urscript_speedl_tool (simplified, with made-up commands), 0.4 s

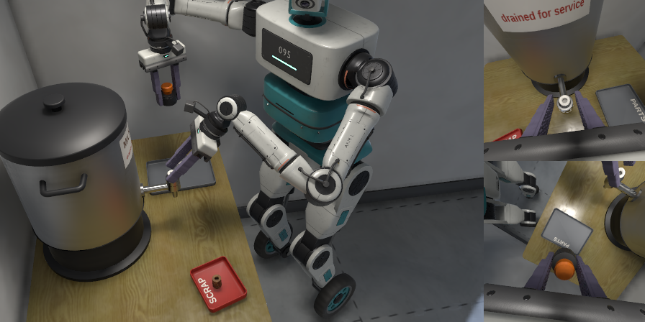R -234 797 1213, 0 100 0, -84 0 -55, 47. L -204 873 964, -66 75 -9, -14 0 99, 48. Base. Camera 1837, -1 66 75, 100 1 0

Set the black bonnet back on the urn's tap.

right: speedl(in_tool([0.050, 0.025, 0.010, 0.00, 0.00, -0.01]), a=5)
right: rq_move(180)
left: speedl(in_tool([0.021, -0.013, -0.029, 0.01, -0.01, 0.00]), a=5)
left: rq_move(160)
set_base([0.000, 0.000, 0.000])
